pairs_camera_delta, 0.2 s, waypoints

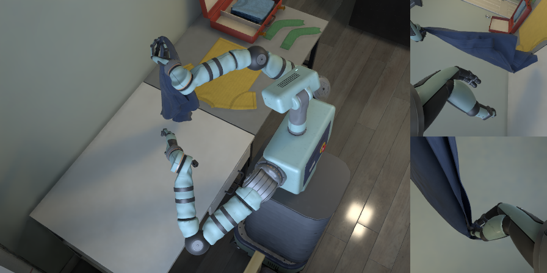R -164 -352 1557, -2 -97 22, -95 9 29, 0, tips 14 36 104, 18 45 106, 2 40 103. L -157 28 1686, -43 15 89, 10 99 -12, 60, tips 13 -3 105, 18 -75 105, 3 -76 105. Base. Camera 1955, -6 -51 -86

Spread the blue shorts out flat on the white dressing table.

R: position x=-6 y=-3 z=+1 rotation rx=+0.1 ry=+0.0 rz=-0.1 thumb thumb_x=+4 thumb_y=+31 thumb_z=-19 index index_x=-3 index_y=-25 index_z=-13 middle middle_x=+2 middle_y=-7 middle_z=-4 | L: position x=+33 y=-46 z=+20 rotation rx=-4.4 ry=-7.3 rz=+1.1 grip=+1 thumb thumb_x=+0 thumb_y=+0 thumb_z=+0 middle middle_x=+0 middle_y=+0 middle_z=+0 | base forward=+1 left=+0 turn_left=+0.0
